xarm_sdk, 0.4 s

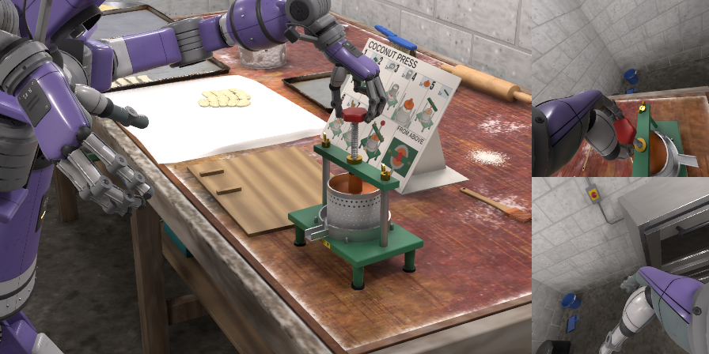R 302 -459 1324, 72 32 -61, 12 -93 -34, 96, tips 15 -12 123, 21 106 124, 4 106 125, -13 107 122. L 584 268 1112, -1 1 -100, -91 42 1, 44, tips 17 -17 124, 24 -75 125, 6 -76 125, -10 -40 60. Base. Camera 470 -1335 1678, -3 92 -40, 100 3 -3
right.set_servo_cartesian([302.0, -458.6, 1324.2, -151.1, -45.6, -13.9])
right.set_gripper_position(850)
right.move_thumb(14.9, -12.0, 123.1)
right.move_index(21.1, 105.6, 124.2)
right.move_middle(3.9, 106.3, 125.3)
right.move_ring(-12.5, 106.7, 121.6)
left.set_servo_cartesian([583.9, 267.8, 1111.8, 179.5, 0.1, -114.6])
left.set_gripper_position(386)
left.move_thumb(16.8, -16.9, 124.5)
left.move_index(23.8, -75.2, 125.1)
left.move_middle(5.8, -75.7, 124.9)
left.move_ring(-9.9, -40.4, 60.4)
base.move(0.0, 0.0, 0.0)

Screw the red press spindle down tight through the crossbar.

right.set_servo_cartesian([302.3, -458.2, 1324.3, -151.2, -45.6, -13.9])
left.set_servo_cartesian([585.3, 269.5, 1110.6, 179.7, 0.1, -165.1])
left.set_gripper_position(257)
left.move_thumb(15.6, -36.5, 120.5)
left.move_index(22.6, -64.6, 123.2)
left.move_middle(5.8, -65.2, 122.0)
left.move_ring(-9.9, -41.0, 57.8)
base.move(0.1, -0.1, 0.0)
